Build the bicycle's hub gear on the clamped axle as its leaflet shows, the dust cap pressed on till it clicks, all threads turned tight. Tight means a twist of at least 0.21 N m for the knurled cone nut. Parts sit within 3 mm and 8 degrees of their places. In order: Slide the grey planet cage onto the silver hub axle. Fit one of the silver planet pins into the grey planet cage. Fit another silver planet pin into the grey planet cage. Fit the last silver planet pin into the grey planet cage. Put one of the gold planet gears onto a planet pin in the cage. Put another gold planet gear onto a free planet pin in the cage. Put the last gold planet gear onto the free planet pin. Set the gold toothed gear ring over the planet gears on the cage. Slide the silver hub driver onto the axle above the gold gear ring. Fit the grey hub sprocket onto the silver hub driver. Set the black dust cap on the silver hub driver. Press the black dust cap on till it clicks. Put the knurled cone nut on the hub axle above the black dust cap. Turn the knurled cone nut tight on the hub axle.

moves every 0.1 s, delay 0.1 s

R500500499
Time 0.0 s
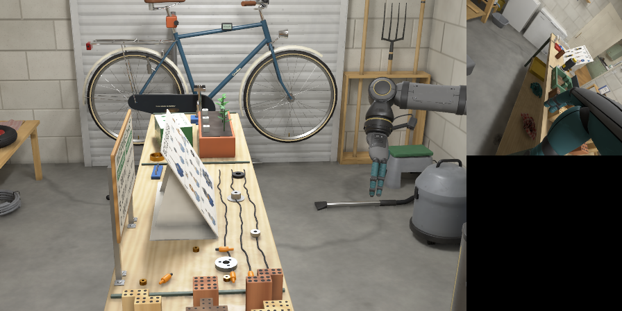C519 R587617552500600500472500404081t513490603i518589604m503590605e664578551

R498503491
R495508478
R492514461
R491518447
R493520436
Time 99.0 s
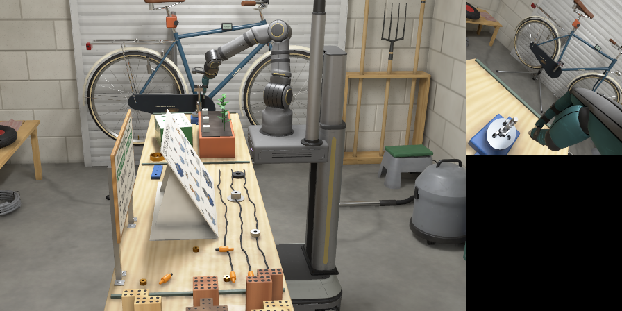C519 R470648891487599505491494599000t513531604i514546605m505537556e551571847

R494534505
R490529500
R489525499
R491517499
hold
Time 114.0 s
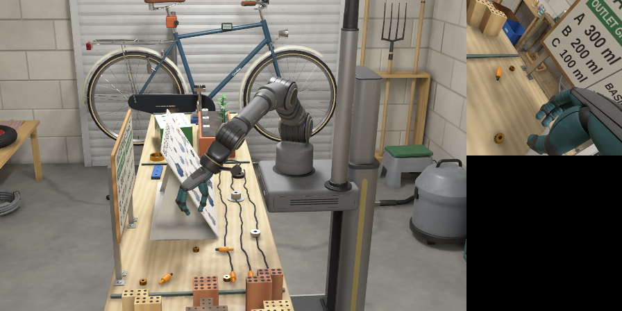C519 R477655590500600501405500467022t513523604i520557605m505557605e539592669

R499542501i500501500
R499526501t500499500
R500513501
R500504501
hold
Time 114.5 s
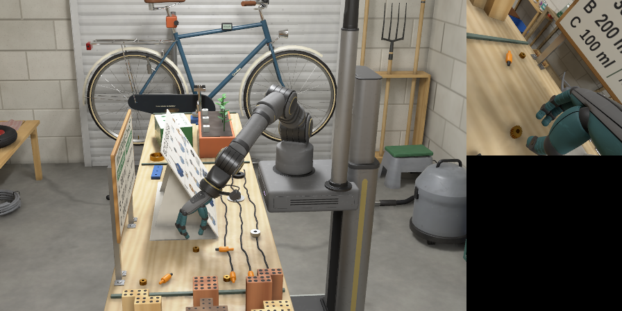C519 R477669590500600501405500468026t512520604i520559605m505558605e538598665

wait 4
R500499502
hold
hold
hold
R501507497
R503515494
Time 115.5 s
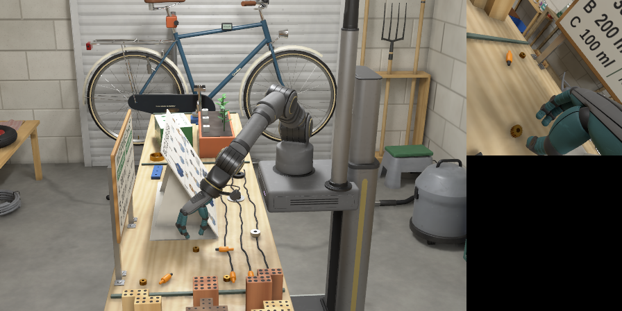C519 R477669590500600501405500468026t512520604i520559605m505558605e539597666

R504519493
R503518495
R501516498
R500514500
hold
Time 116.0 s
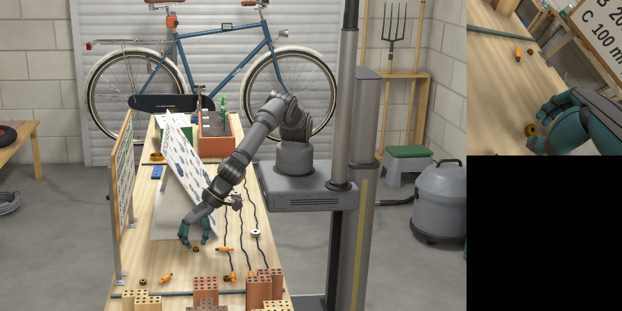C519 R478676588500600501405500468026t512520604i520559605m505558605e539602663

hold
hold
hold
Rt500505500i500496500m500494500
hold
Ri500495500m500494500
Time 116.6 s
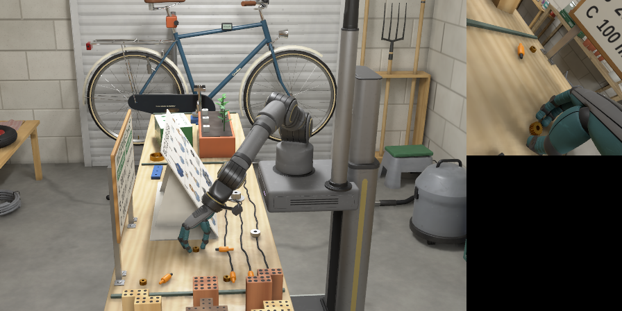C519 R478678588500600501405500468022t513522604i520557605m505556606e539603662

Rt500504500i500495500m500494499
Rt500503500i500495500m500494500
Rt500504500i500495500m500495500
Rt500504500i500495500m500495500
Rt500501500i500499500m500499499
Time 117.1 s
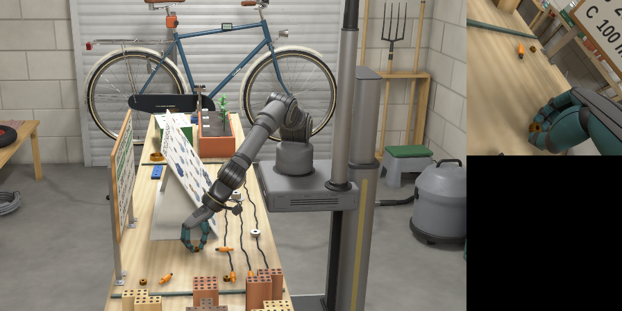C519 R478678588500600501405500468011t513526605i520550606m505548606e539603662

Rt500505498i499498499m500498498
Rt501510497i499497499m500496498
Rt501512496i499495498m500495498
Rt501510497
Rt501510497i499493498m499495498
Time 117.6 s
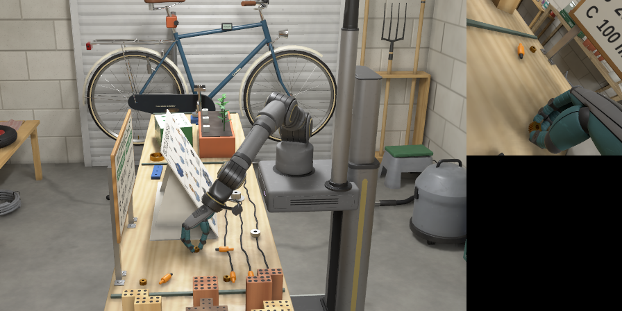C519 R478678588500600501405500468008t513528604i520550606m506547605e539603662

hold
hold
R499498501t501510497
R499494501
R499490501
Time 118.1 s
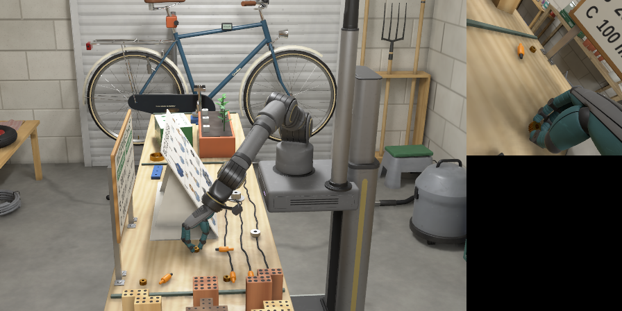C519 R478678588500600501405500468006t513529604i520550606m505544604e539603662

R500483501
R500476501i498492497m501499499
R500465500
R500455501
R500443500
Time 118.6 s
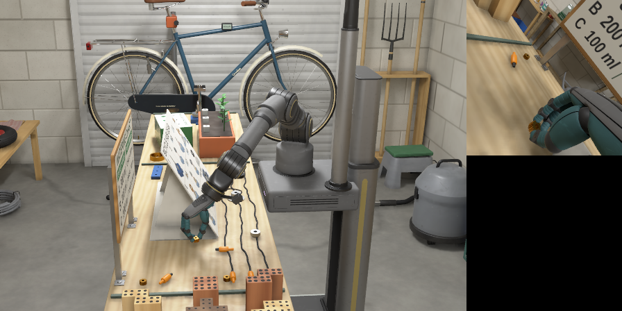C519 R478669588500600500405500468007t513529604i520550606m505545604e539599664

R500433501
R499426501
R499423501
R499424502
R500428504
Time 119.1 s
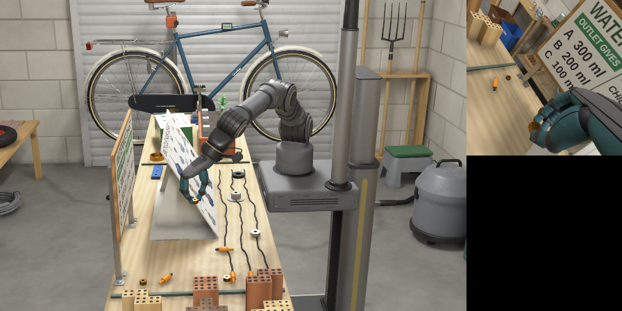C519 R478639587500600500405500468007t513529604i520550606m506545604e538594668

R498432509
R496437522500499500500
R493444537
R490459551m500499500
R489475559500499500500
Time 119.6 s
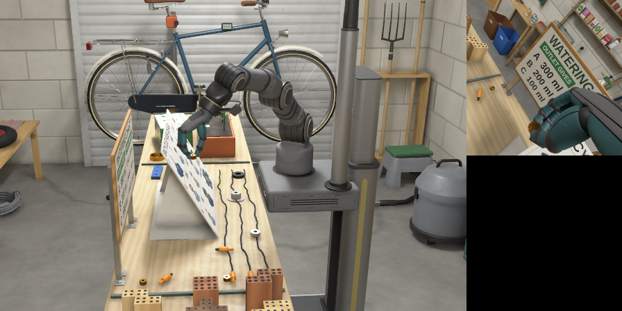C519 R477612595500600500405500467007t513529604i520550606m506545604e535593670

R486489566500498500500
R485496571500498500500
R482499574500498500500
R480500575500498500500
R476500575501498500500
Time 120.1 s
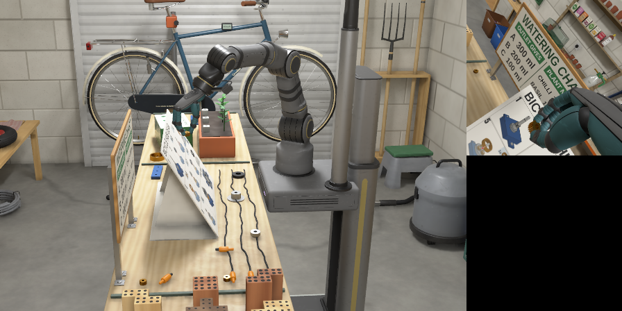C519 R471607624500600500406500465007t512529604i520550606m506545605e543574694

R474500574501498499500
R472500573501498499500
R472500573500498500500
R473500573500498500500
R474499574500498500500
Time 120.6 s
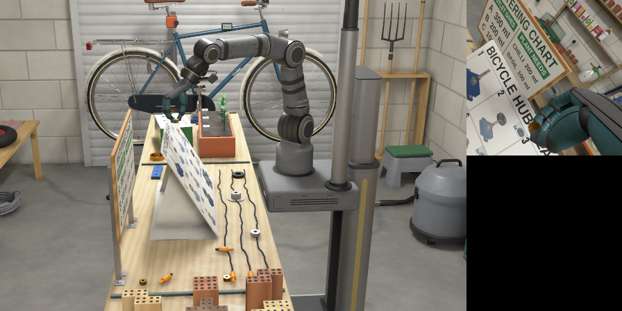C519 R459607656500600500408500462007t512529604i520550606m506545605e548569710

R474499573
R475499574501498500500
R478500574
R481500575501498500500
R486500576
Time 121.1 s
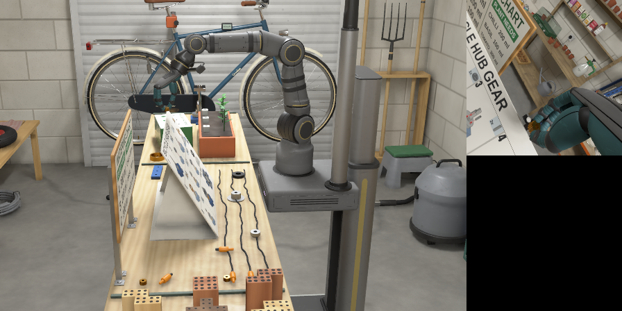C519 R449607688500600500409500459007t512529604i520550606m506545605e549568715

R491500577500498500500
R498500578500498500500
R503501577500498500500t503510497i498491496m499500500
R506510574501498500500
R507521570501498500500
